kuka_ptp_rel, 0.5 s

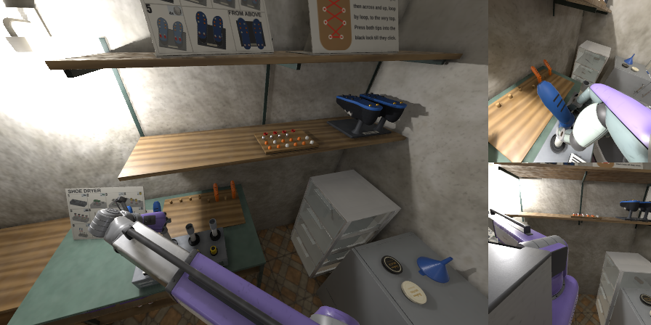R joints -66 95 173 142 101 -41, 436 549 295, 35 25 -90, 37 -92 -11, 20, tips 15 27 122, 24 62 123, 6 62 123, -8 29 65, -17 31 57. Torso joints 708. Base. Camera 42 176 922, 80 2 -60, 3 -100 0

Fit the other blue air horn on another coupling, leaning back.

GRIP(29.6)
SET_thumb({thumb_x -1.0, thumb_y -6.2, thumb_z 0.1})
SET_index({index_x 0.2, index_y 8.5, index_z 0.3})
SET_middle({middle_x 0.0, middle_y 5.4, middle_z 0.0})
SET_ring({ring_x 0.0, ring_y -0.1, ring_z 0.2})
SET_little({little_x -0.1, little_y 0.0, little_z -0.1})
